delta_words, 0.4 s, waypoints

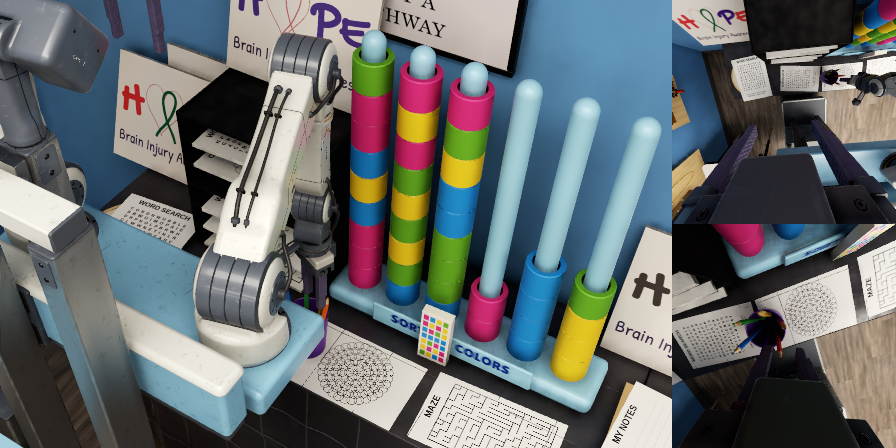R -39 1225 1051, 0 100 0, 56 0 -83, 34. L -327 752 1206, 0 100 0, 86 0 -52, 80. Camera 1427, 0 70 71, 100 0 0

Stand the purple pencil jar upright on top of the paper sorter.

R right 1 down 112 tipaway 0 L right 0
